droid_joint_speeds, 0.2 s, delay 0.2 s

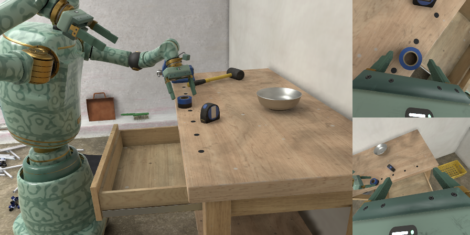R joints 85 115 -22 135 -106 85 17, 407 -417 490, 81 -10 -59, -13 -99 -2, 110. L joints 86 11 -60 80 -142 94 -33, 631 -45 211, 22 -46 -86, -90 -44 1, 92. Torso joints 171. Camera 562 -1279 590, 2 93 -36, 100 -5 -6

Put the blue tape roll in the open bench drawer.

[0.00, 0.00, 0.00, 0.00, 0.00, 0.00, 0.00, 0.00, -0.01, -0.01, -0.01, -0.02, 0.00, -0.02, 0.00, 0.16, 0.000]
